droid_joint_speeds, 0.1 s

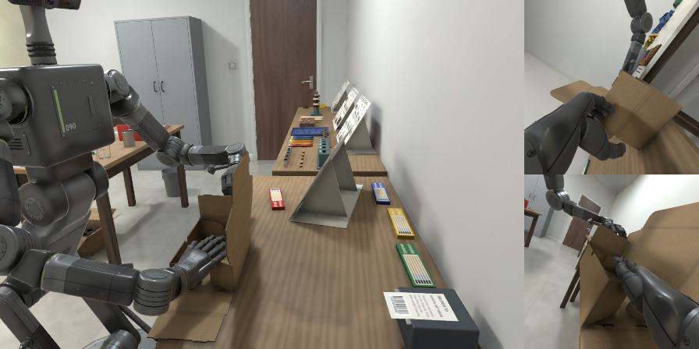R joints 25 26 -29 62 110 -70 -86, 437 -112 13, -7 58 -81, 25 79 55, 28, tips 51 105 74, 26 143 97, 4 153 102, -18 145 98, -40 122 85. L joints 18 32 -19 88 104 -63 -94, 456 133 112, 34 -53 -77, 5 83 -55, 60, tips 15 -9 124, 21 -84 126, 4 -84 125, -12 -84 122, -28 -87 110. Torso joints 378. Base. Camera 811 -826 535, -25 92 -31, 97 25 -4

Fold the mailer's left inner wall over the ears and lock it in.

[0.00, 0.00, 0.00, -0.01, 0.00, 0.00, 0.00, 0.71, 0.000, 0.000, 0.000, 0.000, 0.000, 0.000, 0.000, 0.000, 0.000, 0.000, 0.000, 0.000, 0.000, 0.000, 0.000, 0.04, -0.09, -0.23, 0.18, -0.46, 0.30, 0.34, 0.37, 0.000, 0.000, 0.000, -0.004, 0.006, -0.012, 0.000, 0.000, 0.000, 0.000, 0.000, 0.000, 0.000, 0.000, 0.000, 0.000, 0.000, 0.000, 0.00]
